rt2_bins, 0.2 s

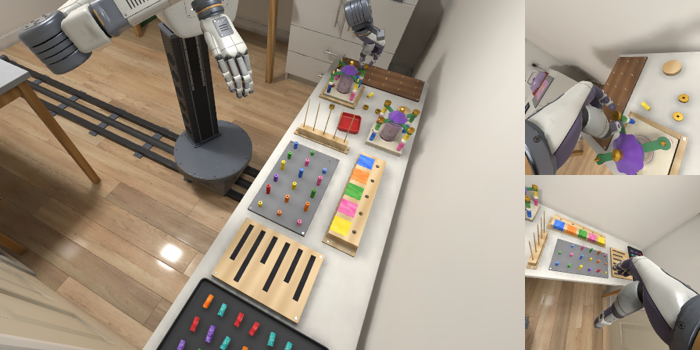R 504 -149 1088, 0 0 -100, 100 0 0, 96, tips 15 -12 123, 21 106 124, 4 106 125, -13 107 122, -28 104 102. L 514 424 919, -1 -1 -100, -21 -98 1, 14, tips 15 -27 125, 16 -67 125, 7 -45 63, -10 -42 56, -22 -42 51. Base. Camera 1014 -471 1517, -44 38 -81, 61 79 4

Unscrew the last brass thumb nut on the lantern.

0 128 128 128 128 128 128 0 128 128 128 128 128 128 128 128 128 128 128 128 128 128 128 128 128 129 129 127 45 214 128 129 128 128 128 128 128 129 133 128 129 131 128 129 131 128 128 128
